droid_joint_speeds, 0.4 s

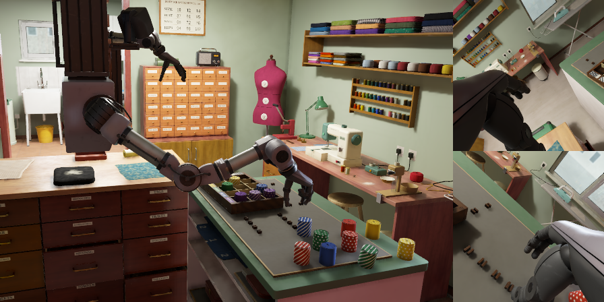R joints 48 19 67 25 -81 -15, 683 -414 1011, -1 1 -100, 99 15 -1, 58, tips 15 10 124, 24 84 125, 5 83 125, -11 41 66, -27 38 60. L joints 18 138 119 125 -51 25, 416 414 1378, 0 0 -100, -100 0 0, 96, tips 15 12 123, 26 -105 124, 5 -106 125, -16 -106 122, -40 -102 103. Torso joints 803. Base. Camera -53 -1673 1545, 34 91 -24, 94 -34 3

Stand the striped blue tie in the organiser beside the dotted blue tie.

[0.10, 0.17, -0.35, -0.01, 0.24, 0.08, 0.39, 0.000, 0.000, 0.000, 0.000, 0.000, 0.000, 0.000, 0.000, 0.000, 0.000, 0.000, 0.000, 0.000, 0.000, 0.000, 0.00, 0.00, 0.00, 0.00, 0.00, 0.00, 0.00, 0.000, 0.000, 0.000, 0.000, 0.000, 0.000, 0.000, 0.000, 0.000, 0.000, 0.000, 0.000, 0.000, 0.000, 0.000, 0.000, 0.000, 0.000, 0.000]
